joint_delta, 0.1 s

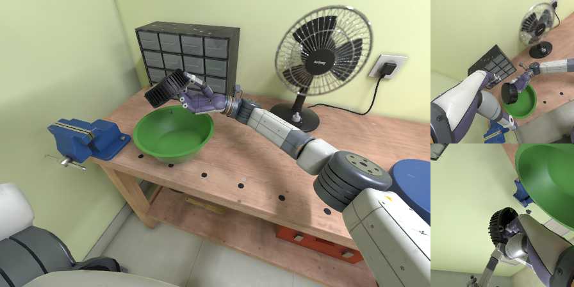R joints 75 -8 -82 45 8 64 -115, 536 263 1134, -31 45 84, -20 83 -52, 1, tips 16 36 124, 18 54 125, 5 51 123, -12 52 121, -28 58 109. L joints 147 50 -83 99 107 -109 52, 392 233 1339, 0 0 -100, -100 0 0, 96, tips 15 12 123, 21 -106 124, 4 -106 125, -13 -107 122, -28 -104 102. Torso joints 628. Camera 128 27 1343, 67 23 -70, 33 -94 0

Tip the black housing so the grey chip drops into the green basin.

R495496497495518506487499t498528488i502481491m500496498r500497499l501500500 L500499500500500500501500
